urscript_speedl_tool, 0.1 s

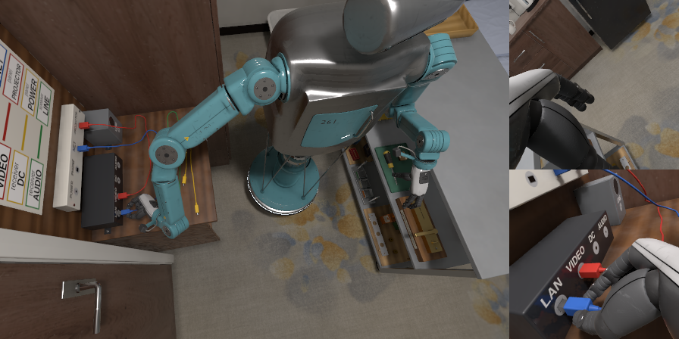R -413 954 189, -84 50 -18, -20 2 98, 6, tips 16 30 124, 16 57 126, 7 45 65. L 567 867 254, -1 100 6, -21 -6 98, 96, tips 15 12 123, 21 -106 124, 4 -106 125. Base. Camera 994, 4 94 35, 100 -5 0

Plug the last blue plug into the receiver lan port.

speedl(in_tool([0.004, 0.000, 0.008, -0.04, -0.05, 0.11]), a=5) # right
rq_move(255) # right
set_thumb([0.020, 0.110, -0.070]) # right
set_index([0.020, -0.103, -0.081]) # right
set_middle([0.000, 0.000, 0.000]) # right
speedl(in_tool([0.000, 0.000, 0.000, 0.00, 0.00, 0.00]), a=5) # left
rq_move(0) # left
set_thumb([0.000, 0.000, 0.000]) # left
set_index([0.000, 0.000, 0.000]) # left
set_middle([0.000, 0.000, 0.000]) # left
set_base([0.000, 0.000, 0.00])
